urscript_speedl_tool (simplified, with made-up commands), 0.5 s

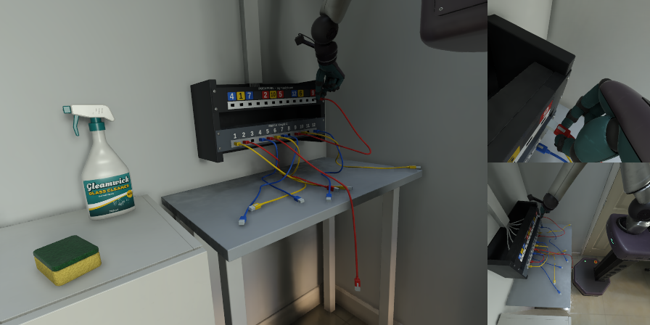R 280 -24 958, -22 93 28, 74 -2 67, 3, tips 16 34 124, 16 57 125, 6 45 62, -10 43 56, -22 42 51. Base. Camera 1031, -2 20 98, 100 8 0

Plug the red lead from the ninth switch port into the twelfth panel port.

speedl(in_tool([0.000, 0.000, 0.000, 0.00, 0.00, 0.00]), a=5)
rq_move(255)
set_thumb([-0.004, -0.001, 0.002])
set_index([0.000, 0.000, 0.000])
set_middle([0.000, 0.000, 0.000])
set_ring([0.000, 0.000, 0.000])
set_little([0.000, 0.000, 0.000])
set_base([0.000, 0.000, 0.000])
